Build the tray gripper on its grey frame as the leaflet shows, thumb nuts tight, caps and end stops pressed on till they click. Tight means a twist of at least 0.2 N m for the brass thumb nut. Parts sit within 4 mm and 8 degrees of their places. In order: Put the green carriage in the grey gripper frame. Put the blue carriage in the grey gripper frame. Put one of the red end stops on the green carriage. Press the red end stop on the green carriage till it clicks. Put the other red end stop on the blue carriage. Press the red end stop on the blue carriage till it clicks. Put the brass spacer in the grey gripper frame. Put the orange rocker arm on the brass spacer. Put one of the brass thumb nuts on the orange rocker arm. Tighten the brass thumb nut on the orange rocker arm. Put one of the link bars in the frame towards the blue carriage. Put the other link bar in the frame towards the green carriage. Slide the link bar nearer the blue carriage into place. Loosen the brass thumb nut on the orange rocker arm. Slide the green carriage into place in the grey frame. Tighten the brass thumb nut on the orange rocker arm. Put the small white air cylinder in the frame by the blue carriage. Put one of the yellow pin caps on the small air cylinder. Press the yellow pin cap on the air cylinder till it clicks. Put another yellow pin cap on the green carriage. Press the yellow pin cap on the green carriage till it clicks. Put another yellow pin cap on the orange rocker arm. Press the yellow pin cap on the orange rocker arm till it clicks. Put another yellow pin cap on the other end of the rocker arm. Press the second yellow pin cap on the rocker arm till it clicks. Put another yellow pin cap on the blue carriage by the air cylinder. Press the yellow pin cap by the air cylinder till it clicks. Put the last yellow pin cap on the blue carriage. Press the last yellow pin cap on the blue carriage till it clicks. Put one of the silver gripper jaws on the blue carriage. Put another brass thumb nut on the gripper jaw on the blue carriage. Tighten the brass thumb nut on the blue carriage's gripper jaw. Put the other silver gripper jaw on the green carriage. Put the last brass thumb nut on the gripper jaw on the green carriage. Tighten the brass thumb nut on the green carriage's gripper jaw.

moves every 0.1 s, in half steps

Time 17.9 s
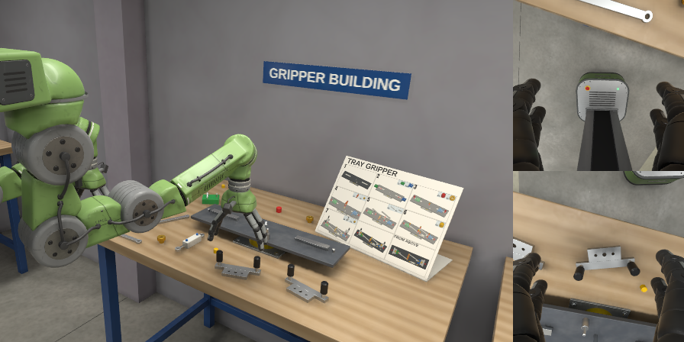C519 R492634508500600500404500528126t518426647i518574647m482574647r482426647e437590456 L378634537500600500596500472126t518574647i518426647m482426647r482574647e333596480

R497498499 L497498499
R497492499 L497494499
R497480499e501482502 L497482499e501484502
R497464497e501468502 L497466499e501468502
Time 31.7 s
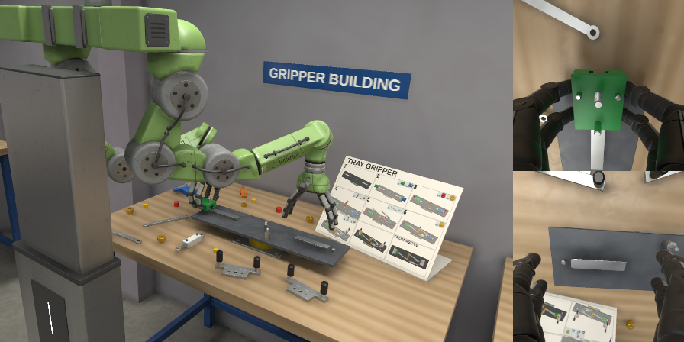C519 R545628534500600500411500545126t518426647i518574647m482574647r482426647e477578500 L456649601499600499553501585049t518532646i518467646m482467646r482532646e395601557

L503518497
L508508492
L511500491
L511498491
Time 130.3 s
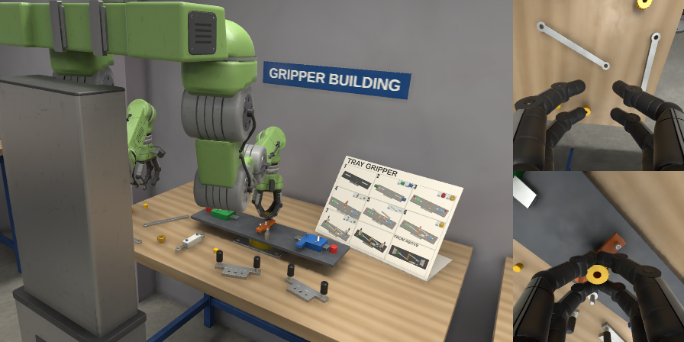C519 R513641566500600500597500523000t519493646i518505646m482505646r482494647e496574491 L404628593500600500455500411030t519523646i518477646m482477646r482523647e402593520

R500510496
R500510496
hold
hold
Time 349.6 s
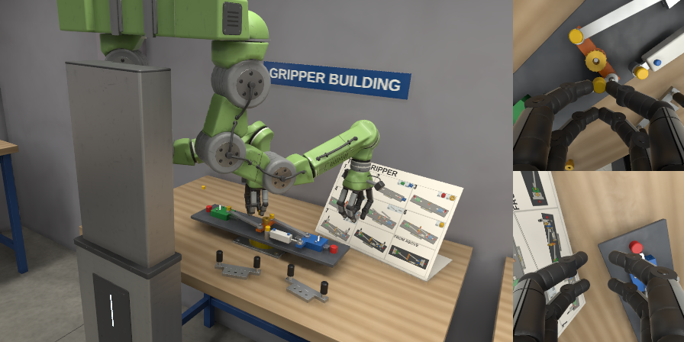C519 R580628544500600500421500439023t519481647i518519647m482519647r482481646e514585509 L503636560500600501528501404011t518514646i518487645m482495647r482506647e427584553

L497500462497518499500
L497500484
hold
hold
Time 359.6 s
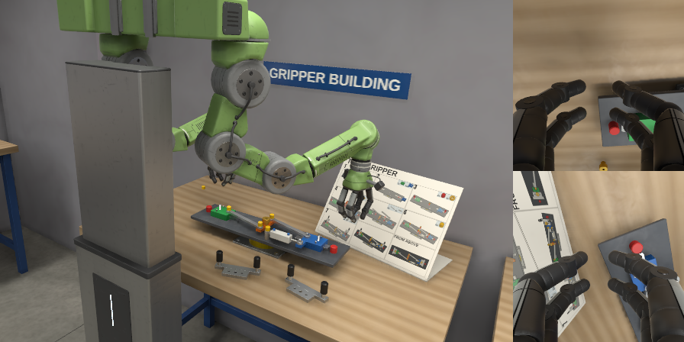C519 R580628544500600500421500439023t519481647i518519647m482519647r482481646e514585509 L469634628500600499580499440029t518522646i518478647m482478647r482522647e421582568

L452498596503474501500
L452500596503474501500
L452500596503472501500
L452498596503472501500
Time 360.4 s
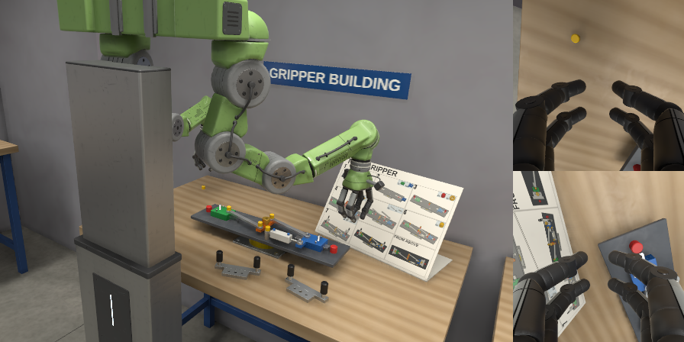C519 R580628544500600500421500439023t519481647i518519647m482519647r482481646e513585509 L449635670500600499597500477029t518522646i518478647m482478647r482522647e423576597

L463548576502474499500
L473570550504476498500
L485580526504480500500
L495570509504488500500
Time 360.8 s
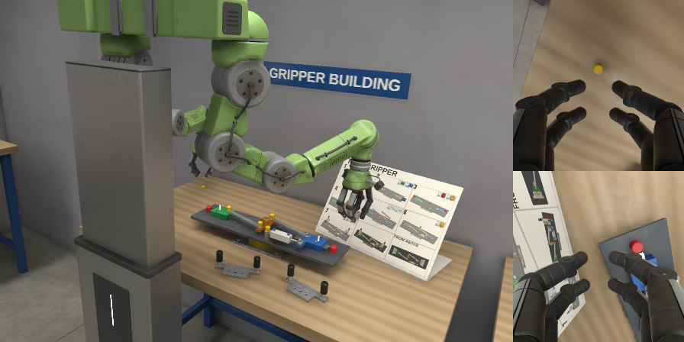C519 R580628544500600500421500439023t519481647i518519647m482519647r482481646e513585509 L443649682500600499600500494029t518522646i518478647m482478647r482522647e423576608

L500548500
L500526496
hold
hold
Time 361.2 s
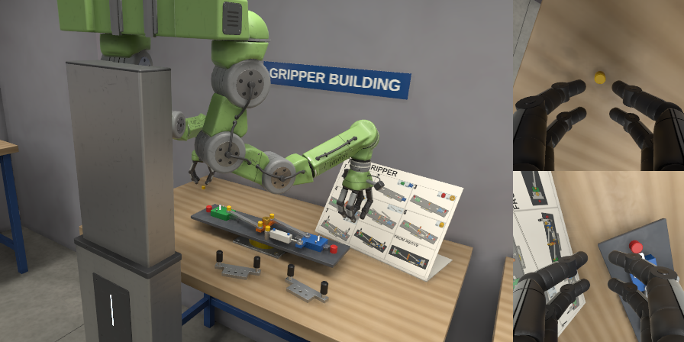C519 R580628544500600500421500439023t519481647i518519647m482519647r482481646e513585509 L443656682500600500600500496029t518522646i518478647m482478647r482522647e423577609

hold
hold
hold
L501498497
hold
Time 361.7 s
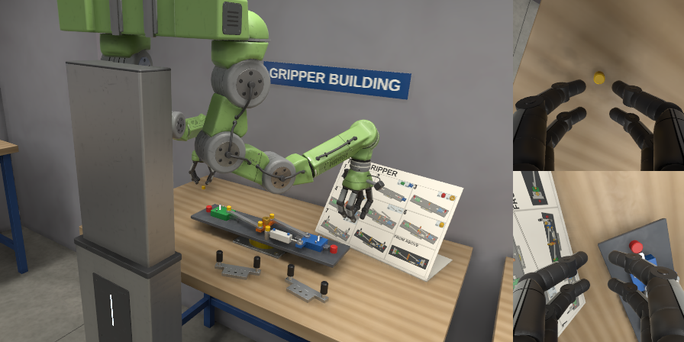C519 R580628544500600500421500439023t519481647i518519647m482519647r482481646e513585509 L443656682500600501600500496029t518522646i518478647m482478647r482522647e423578608

L501498497
hold
hold
L499520498
L499540498
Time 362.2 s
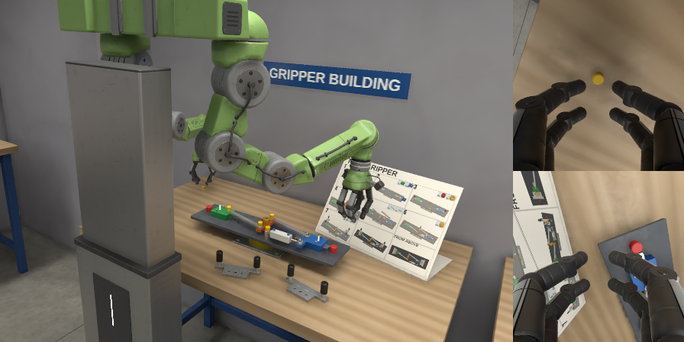C519 R580628544500600500421500439023t519481647i518519647m482519647r482481646e513585509 L444657682500600501600500496029t518522646i518478647m482478647r482522647e423578609

L498540496
L499524498
L497512499500500500500
hold
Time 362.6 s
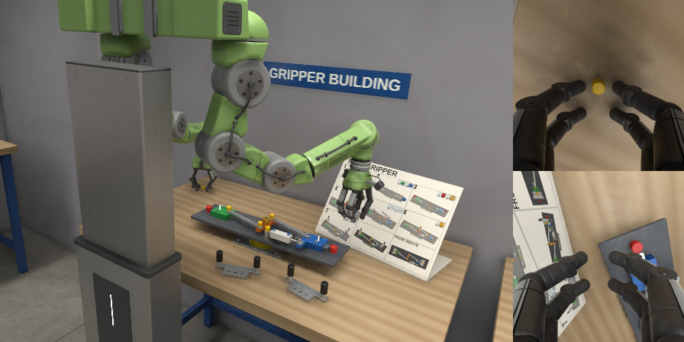C519 R580628544500600500421500439023t519481647i518519647m482519647r482481646e513585509 L443664682500600500600500496029t518522646i518478647m482478647r482522647e424578611

hold
hold
L500498496
L500498494
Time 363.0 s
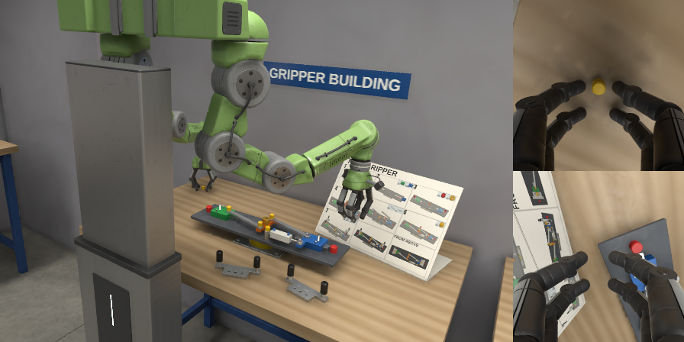C519 R580628544500600500421500439023t519481647i518519647m482519647r482481646e513585509 L443664682500600500600500496029t518522646i518478647m482478647r482522647e424578611

hold
hold
hold
Lt500496500i500505500m500505500r500495500
hold
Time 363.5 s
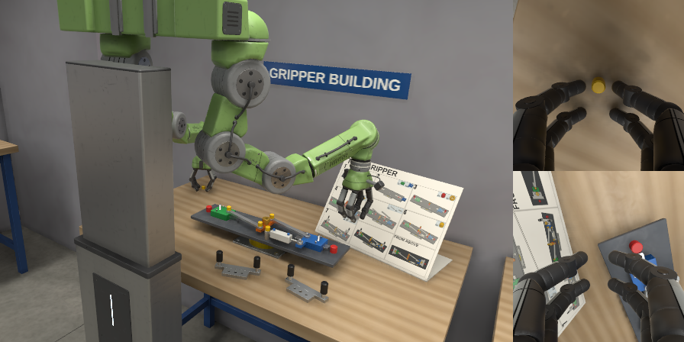C519 R580628544500600500421500439023t519481647i518519647m482519647r482481646e513585509 L443664682500600500600500496027t518522646i518478647m482478647r482521647e424578610

Lt500496500i500505500m500505500r500495500
Lt500496500i500505500m500505500r500495500
Lt500496500i500505500m500505500r500495500
Lt500496500i500505500m500505500r500495500
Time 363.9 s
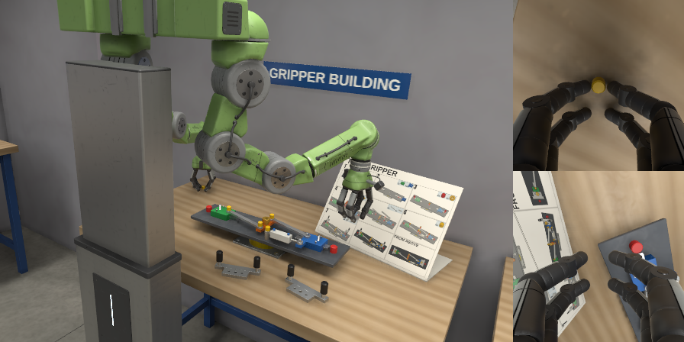C519 R580628544500600500421500439023t519481647i518519647m482519647r482481646e513585509 L443664682500600500600500496015t518516646i518485647m482485647r482515647e424578610

Lt500496500i500505500m500505500r500495500
Lt500501500i500501500m500505500r500495500
Lt500501500m500505500r500495500
Li500500499m500505500r500495500
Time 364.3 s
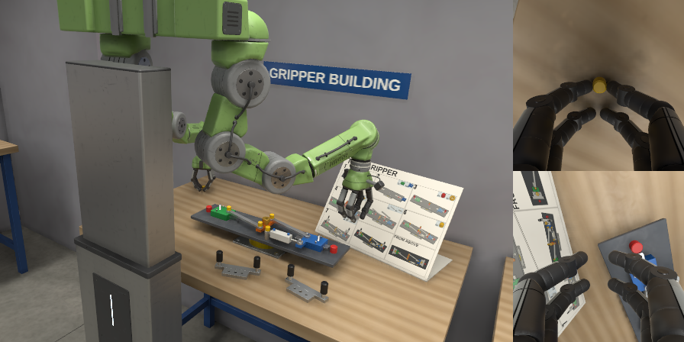C519 R580628544500600500421500439023t519481647i518519647m482519647r482481646e513585509 L443664682500600500600500496014t518516647i518486647m482490647r482509647e424578610

Lm500505500r500495500
Lt500497499i500506498m500503498r500497498
Lt500493498i500511497m500508496r500492496
Lt500492497i500512496m500509495r500491495
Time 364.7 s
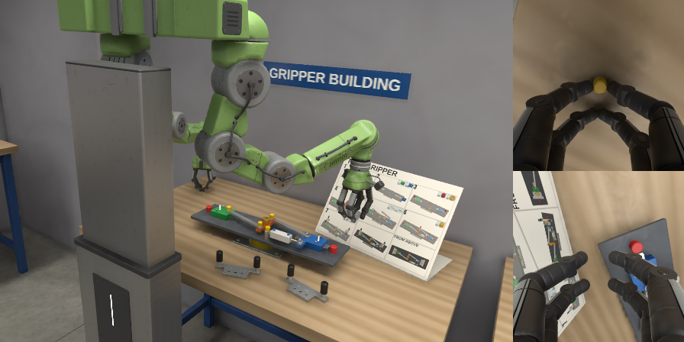C519 R580628544500600500421500439023t519481647i518519647m482519647r482481646e513585509 L443664682500600500600500496012t518515647i518488646m482493646r482506646e424578610

L498492496t500492497
L498480496
L499464498
L499446498
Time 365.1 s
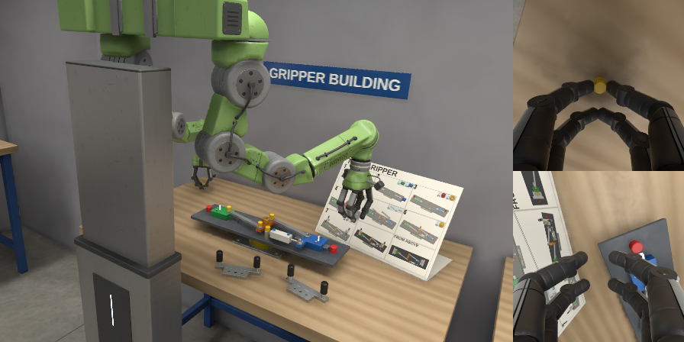C519 R580628544500600500421500439023t519481647i518519647m482519647r482481646e513585509 L443660682500600500600500496011t518515646i518488646m482494646r482506646e423578609

L498442496
L498452496
L499468498
hold
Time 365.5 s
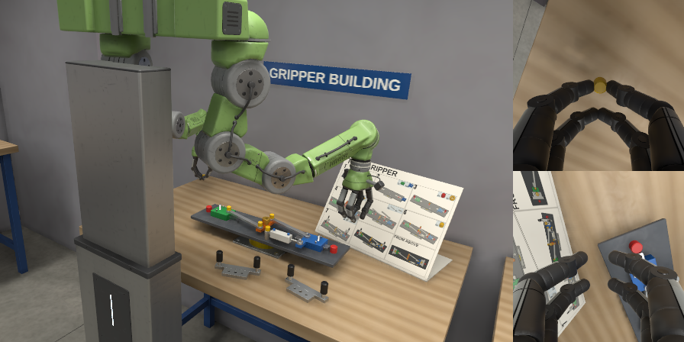C519 R580628544500600500421500439023t519481647i518519647m482519647r482481646e513585509 L443650681500600501600500496011t518515646i518488646m482494646r482506646e423577607

hold
hold
hold
B497498500
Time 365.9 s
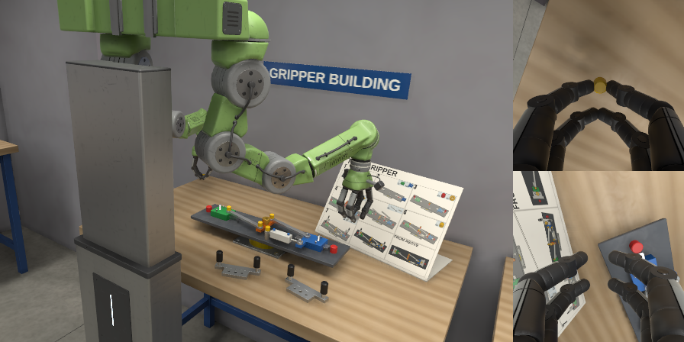C519 R580628544500600500421500439023t519481647i518519647m482519647r482481646e513585509 L444650682500600500600500496011t518515646i518488646m482494646r482506646e423577607

B490493500
B480485500
B470478499
B461471499
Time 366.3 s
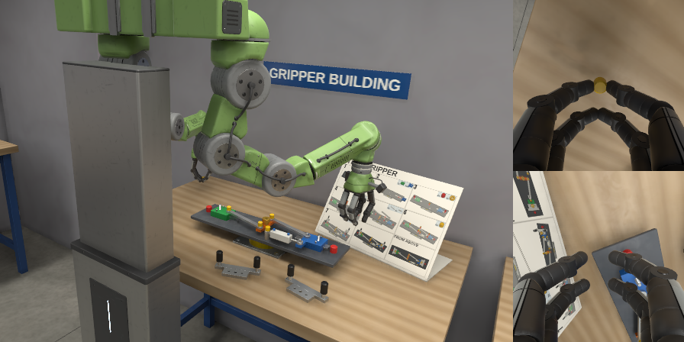C519 R580628536500600499421500439023t519481647i518519647m482519647r482481646e514585499 L444651673500600499600500496011t518515646i518488646m482494646r482506646e423577597

B455466499
B451463500
B449462500
B449463500
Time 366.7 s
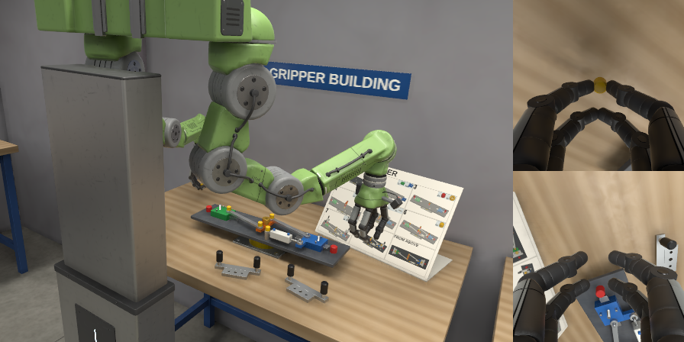C519 R582628508500600500421500439023t519481647i518519647m482519647r482481646e516585474 L446650646500600500600500496011t518515646i518488646m482494646r482506646e426577572

B452465499
B457469499
B465474500
B474480500
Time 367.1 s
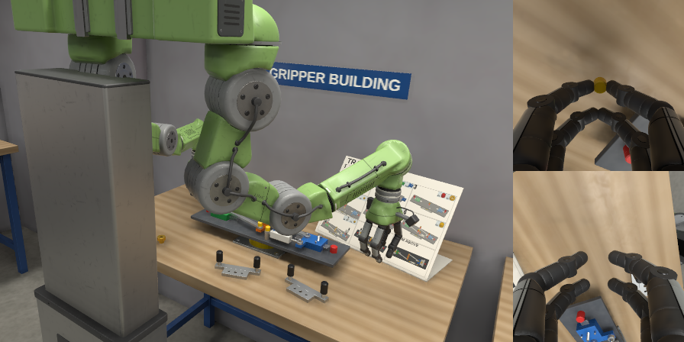C519 R584628484500600501420500439023t519481647i518519647m482519647r482481646e518585451 L448649622500600501600500496011t518515646i518488646m482494646r482506646e427577549

B484487500
hold
hold
hold
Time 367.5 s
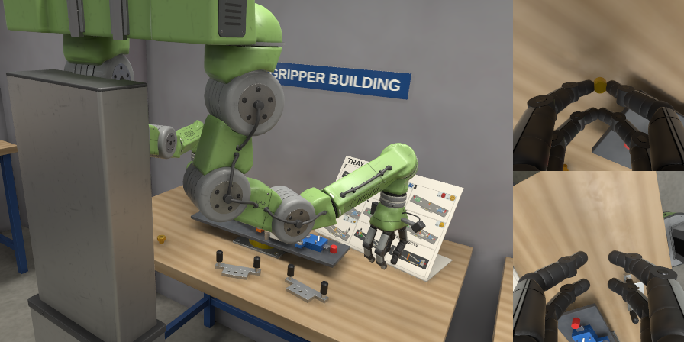C519 R584628479500600500420500439023t519481647i518519647m482519647r482481646e518585446 L449650617500600500600500495011t518515646i518488646m482494646r482506646e428577544

hold
hold
L498492490
hold
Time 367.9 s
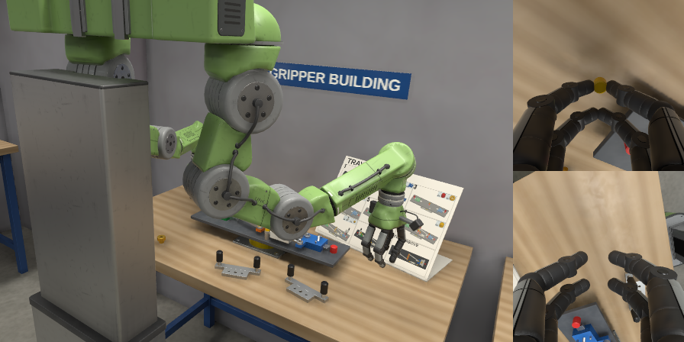C519 R584628480500600500420500439023t519481647i518519647m482519647r482481646e518585446 L448650618500600500600500495011t518515646i518488646m482494646r482506646e428577544

hold
hold
hold
L501476497
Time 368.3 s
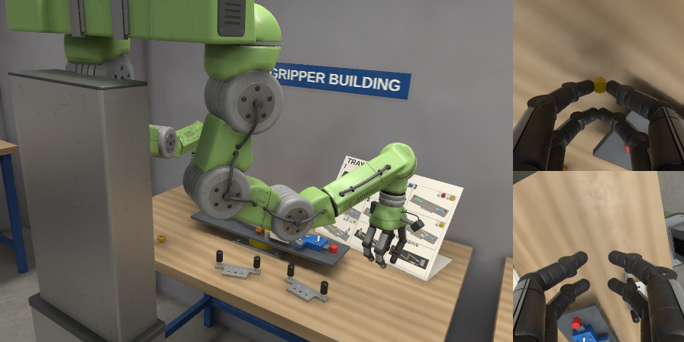C519 R584628480500600500420500439023t519481647i518519647m482519647r482481646e518585446 L449650618500600500600500496011t518515646i518488646m482494646r482506646e428577544

L506450489500498500500
L525440468500496500500
L549448447500496500500
L565464433500494500500
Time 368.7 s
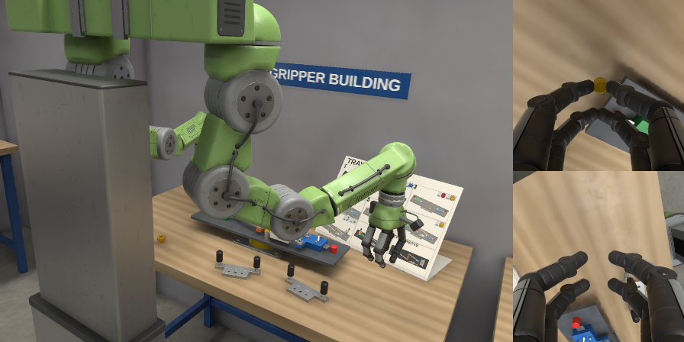C519 R584628480500600500420500439023t519481647i518519647m482519647r482481646e518585445 L454639612500600501600500498011t518515646i518488646m482494646r482506646e429577538

L574480428498494501500
L576492427498494501500
L576496427498492501500
L575500425497492499500
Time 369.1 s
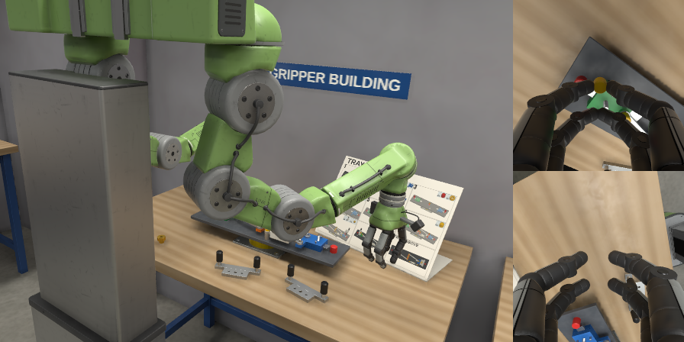C519 R584628480500600500420500439023t519481647i518519647m482519647r482481646e518585446 L470637597499600501600501503011t518515646i518488646m482494646r482506646e434580529

L575500425497494499500
L573500426500494500500
L573498426499494498500
L573498426499494498500
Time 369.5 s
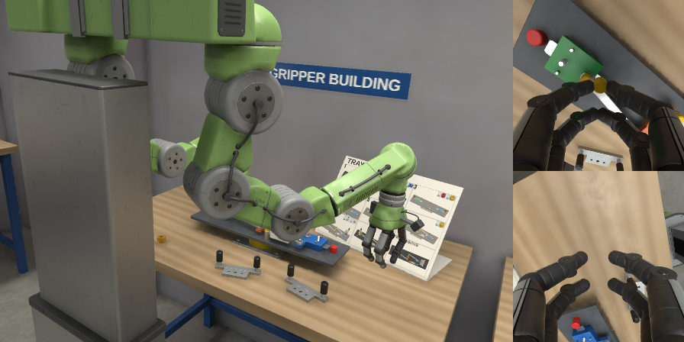C519 R584628480500600500420500439023t519481647i518519647m482519647r482481646e518585446 L487637581499600501600500508011t518515646i518488646m482494646r482506646e439582521

L573500426499494498500
L573500426497494499500
L574498428497494499500
L574498428500494500500
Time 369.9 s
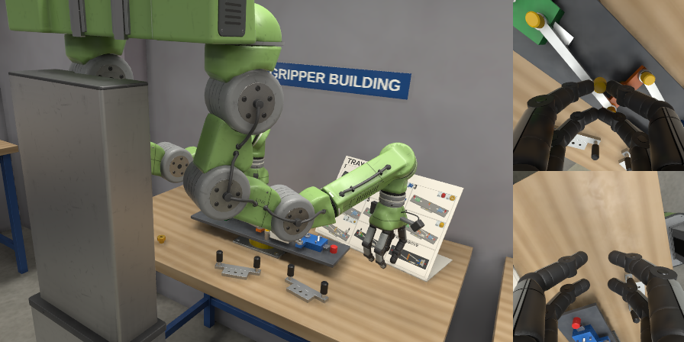C519 R584628480500600500420500439023t519481647i518519647m482519647r482481646e518585446 L503637565499600500599501512011t518515646i518488646m482494646r482506646e445583515

L574500428500494500500
L571500427499494498500
L571498427499492498500
L571498427499492498500
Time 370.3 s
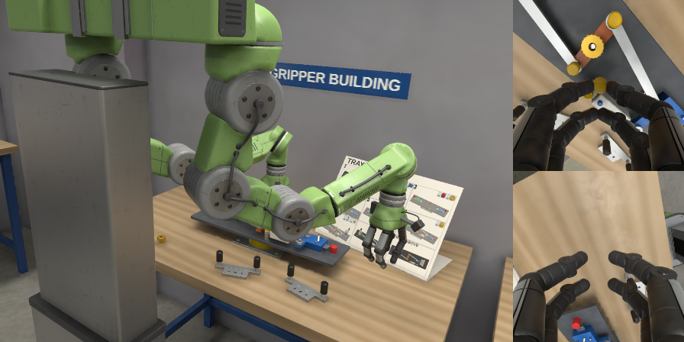C519 R584628480500600500420500439023t519481647i518519647m482519647r482481646e518585446 L519637550499600500598501517011t518515646i518488646m482494646r482506646e453582511

L572498428499494498500
L569498432499494498500
L562498437499494498500
L548498449
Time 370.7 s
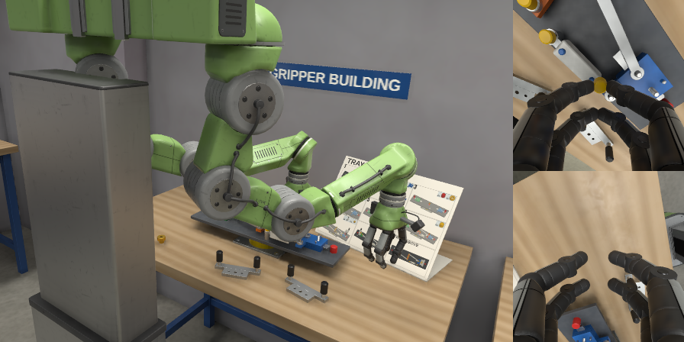C519 R584628480500600500420500439023t519481647i518519647m482519647r482481646e518585446 L535637535499600500598501522011t518515646i518488646m482494646r482506646e463579507

L531498465499498498500
L513498484
L500498496
L497498499
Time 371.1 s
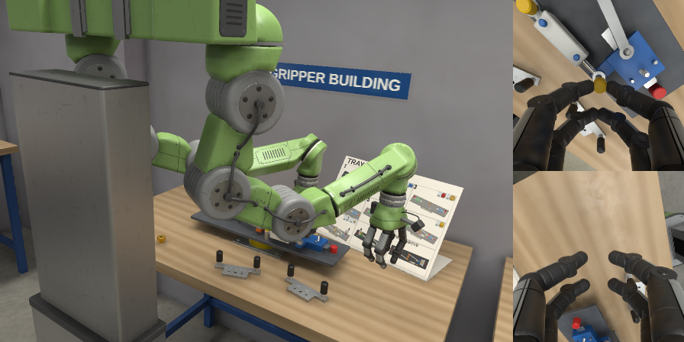C519 R584628480500600500420500439023t519481647i518519647m482519647r482481646e518585446 L540637530499600500597501523011t518515646i518488646m482494646r482506646e467578505

hold
L497500499
L497512497
L496522495501500497500
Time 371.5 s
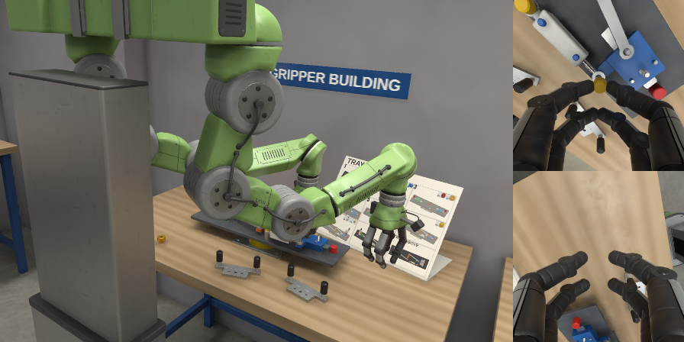C519 R584628480500600500420500439023t519481647i518519647m482519647r482481646e518585446 L540638530499600500597501523011t518515646i518488646m482494646r482506646e466578505

L497522497
L496518500
L496514500
L497512499
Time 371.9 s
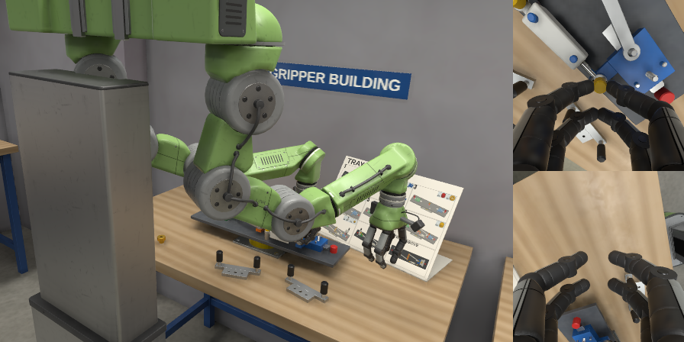C519 R584628480500600500420500439023t519481647i518519647m482519647r482481646e518585446 L539643530500600500597500523011t518515646i518488646m482494646r482506646e466580505

L497506499
hold
hold
R497498499
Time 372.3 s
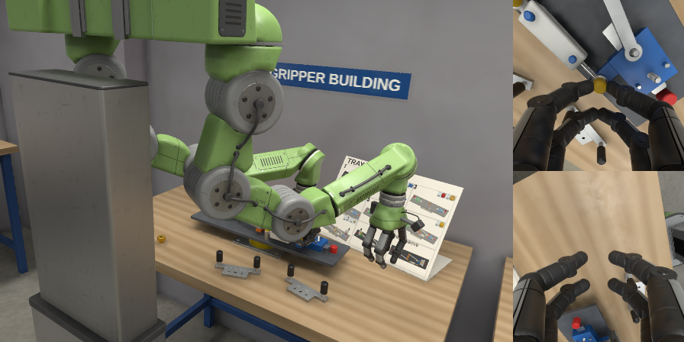C519 R584628480500600500420500439023t519481647i518519647m482519647r482481646e518585446 L539644530500600500597500523011t518515646i518488646m482494646r482506646e466581505

hold
hold
L496498500
L494498500
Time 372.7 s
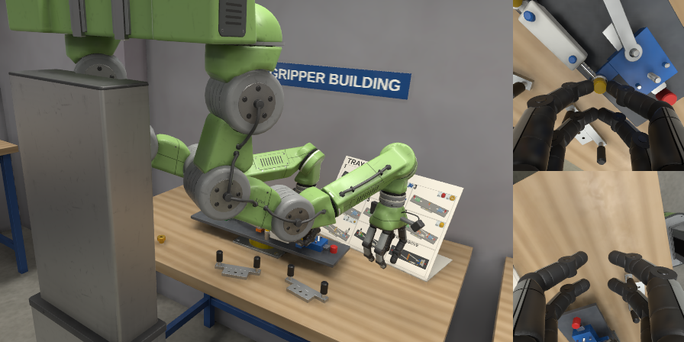C519 R584628480500600500420500439023t519481647i518519647m482519647r482481646e518585446 L539644530500600500597499523011t518515646i518488646m482494646r482506646e465581505

hold
hold
Lt500495498i500509496m500507497r500493497
Lt500498500i500504499m500503499r500497499
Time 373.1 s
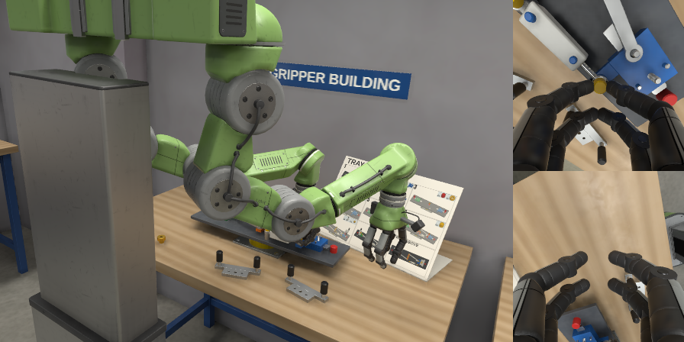C519 R584628480500600500420500439023t519481647i518519647m482519647r482481646e518585446 L539644530501600500597499523011t518515646i518488646m482494646r482506646e465581505

Lt500501500i500499500m500499500r500501500
Lt500501500m500499500r500501500
Lt500501500i500498500m500498500r500502500
Lt500502500i500497500m500498500r500502500
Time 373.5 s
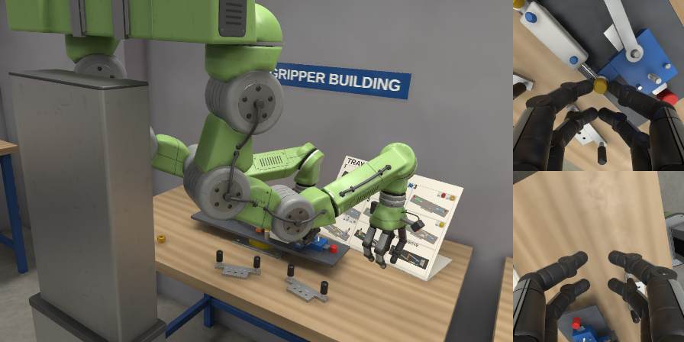C519 R584628480500600500420500439023t519481647i518519647m482519647r482481646e518585446 L539644530500600500597499523015t518517647i518486647m482492646r482507646e465581505

Lt500505500i500495500m500494500r500506500
Lm500490500r500510500
Lt500502500
Lt500498500i500498500r500507501
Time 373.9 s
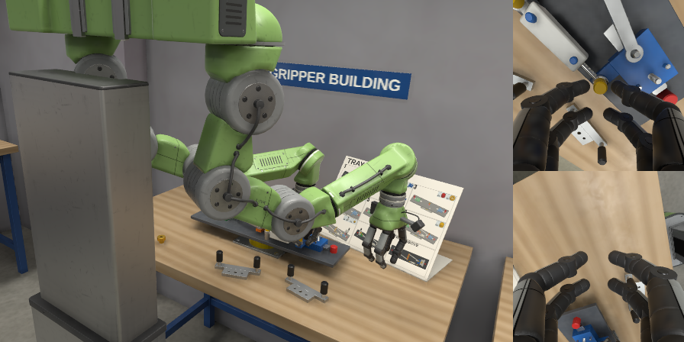C519 R584628480500600500420500439023t519481647i518519647m482519647r482481646e518585446 L539644530500600500597499523024t518521647i518482647m482484646r482516646e465581505

L497496499m500497501
L498488501
L498480501r500501500
L491478499
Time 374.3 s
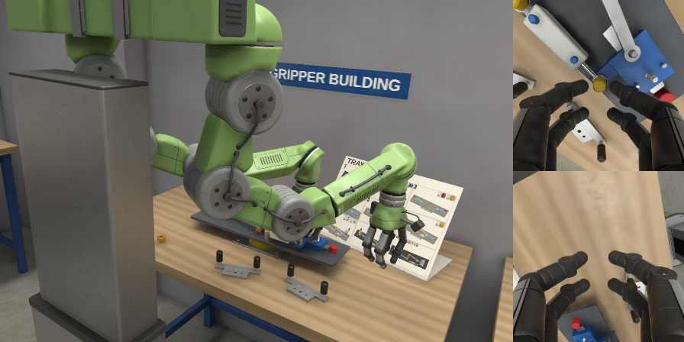C519 R584628480500600500420500439023t519481647i518519647m482519647r482481646e518585446 L539642530501600500597499523022t518519647i518481647m482481647r482519647e465580505

L483482496
L477490497
L474498494
L481506495
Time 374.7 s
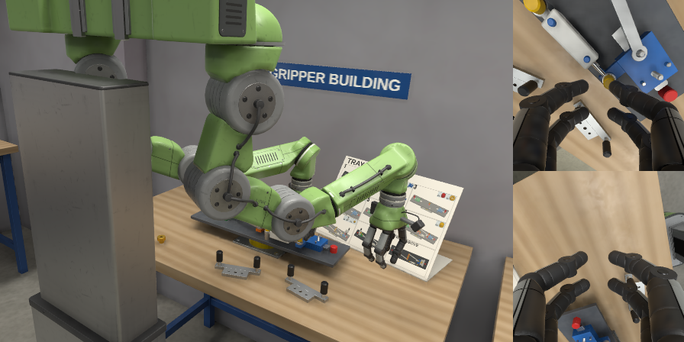C519 R584628480500600500420500439023t519481647i518519647m482519647r482481646e518585446 L535640529501600500597499523022t518519647i518481647m482481647r482519647e461582504

L493512499
L498516501
L498514501
L497514499
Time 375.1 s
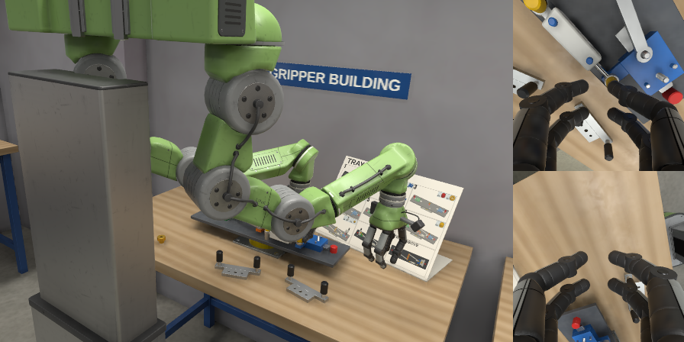C519 R584628480500600500420500439023t519481647i518519647m482519647r482481646e518585446 L535641529501600501597499523020t518517646i518481647m482481647r482519647e461583504

L497512499t500503501
L498510501
L498510501t500505502
L498510501t500507503
